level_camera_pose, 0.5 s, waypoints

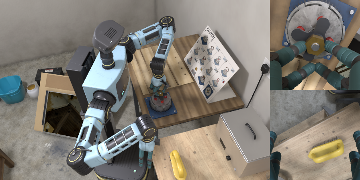R -29 1084 553, 0 100 0, 26 0 97, 112, tips 19 -66 131, 19 66 131, -19 66 131, -19 -66 131. L 42 1204 1011, 0 100 0, -84 0 -55, 24, tips 20 20 131, 19 -19 131, -19 -7 127, -19 6 127. Base. Camera 1335, -6 76 65, 100 8 0
R493771388500600500526500597112t500500500i500500500m500500500r500500500 L510801503500600500416500445024t500500500i500500500m500500500r500500500 B500500500

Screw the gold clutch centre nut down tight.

L510794503500600500417500444062t499518500i500481500m500471504r500529504
